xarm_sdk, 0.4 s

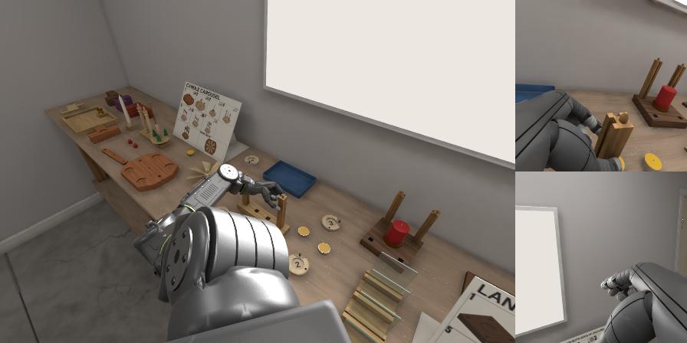R 509 -215 745, 37 69 -62, 92 -19 33, 81, tips 13 -10 103, 18 89 104, 3 89 105, -11 90 102, -24 88 86. L 270 581 137, 48 -67 -57, -81 -58 0, 14, tips 13 -20 104, 13 -57 106, 5 -36 62, -9 -34 56, -18 -32 50. Base. Head 77 40. Camera 72 84 721, 18 75 -64, 97 -23 0
right.set_servo_cartesian([509.1, -215.1, 745.2, 151.8, -45.3, 99.1])
right.set_gripper_position(850)
right.move_thumb(12.6, -10.3, 103.3)
right.move_index(17.7, 89.0, 104.3)
right.move_middle(3.3, 89.5, 105.3)
right.move_ring(-10.5, 89.9, 102.2)
right.move_little(-23.6, 87.9, 85.8)
left.set_servo_cartesian([269.6, 581.3, 137.4, 179.7, -55.1, -54.3])
left.set_gripper_position(147)
left.move_thumb(13.1, -20.3, 104.3)
left.move_index(13.1, -57.3, 105.5)
left.move_middle(5.0, -36.3, 62.2)
left.move_ring(-8.6, -34.2, 55.5)
left.move_little(-17.7, -32.3, 50.4)
base.move(0.0, 0.0, 0.0)
head.move(76.5, 39.9)

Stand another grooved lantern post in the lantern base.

right.set_servo_cartesian([509.2, -215.1, 745.2, 151.8, -45.2, 99.1])
left.set_gripper_position(0)
left.move_thumb(12.1, -25.5, 104.3)
left.move_index(13.2, -48.5, 105.6)
left.move_middle(5.1, -37.0, 62.0)
left.move_ring(-8.7, -34.1, 54.9)
left.move_little(-17.3, -32.4, 50.4)
base.move(0.0, -0.2, 0.0)
